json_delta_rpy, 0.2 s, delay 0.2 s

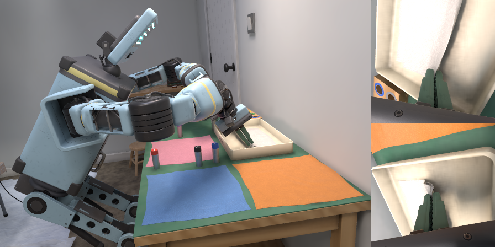R 617 -249 839, 50 2 -86, -86 -1 -50, 2. L 615 -45 837, 50 0 -87, -87 -1 -50, 2. Base. Camera 359 -1109 1178, 6 96 -27, 99 -9 -11

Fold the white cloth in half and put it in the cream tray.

{"right": {"position": {"x": -1.2, "y": -0.4, "z": -1.4}, "grip": 0.01}, "left": {"position": {"x": -1.5, "y": 0.1, "z": -1.0}}}
